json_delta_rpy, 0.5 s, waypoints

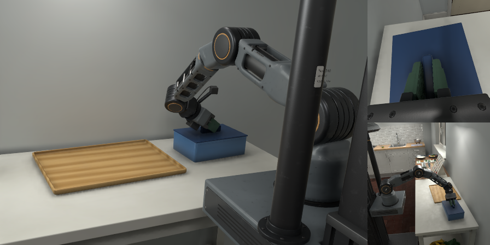R 644 -81 96, 10 -82 -57, -99 -12 0, 16. Base. Camera -546 607 493, 87 -42 -28, -42 -91 7

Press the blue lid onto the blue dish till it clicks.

{"arm": {"position": {"x": 0.2, "y": 0.0, "z": 1.4}, "rotation": {"roll": 0.1, "pitch": 0.1, "yaw": 0.0}, "grip": 0.32}, "base": {"forward": 0.1, "left": 0.0, "turn_left": -0.1}}
